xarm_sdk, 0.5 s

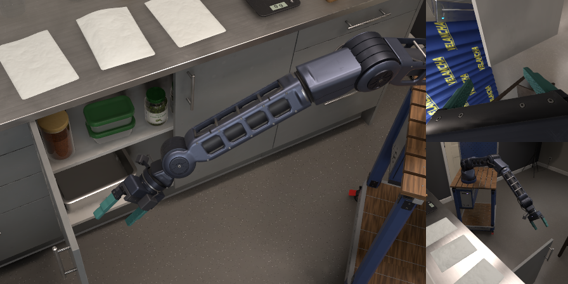R 1014 662 929, 54 56 -63, -44 -45 -78, 110. Camera 637 1316 2172, 14 -61 -78, -96 -28 5
arm.set_servo_cartesian([1013.5, 661.9, 929.3, -129.1, 0.1, -44.0])
arm.set_gripper_position(850)

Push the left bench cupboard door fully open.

arm.set_servo_cartesian([1011.9, 661.3, 930.3, -129.8, 0.0, -44.1])
